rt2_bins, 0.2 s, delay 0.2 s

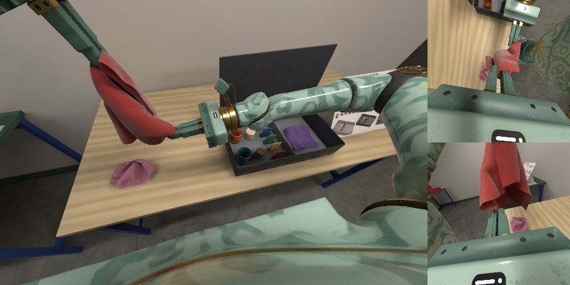R 359 23 331, 2 99 -14, 100 -2 0, 2. L 405 104 497, -1 -24 -97, -100 2 0, 9. Base. Head -14 55. Camera 121 -17 606, 56 -14 -82, -24 -97 0

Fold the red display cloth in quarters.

0 130 122 134 103 129 128 255 128 133 120 119 129 128 243 128 128 128 128 128
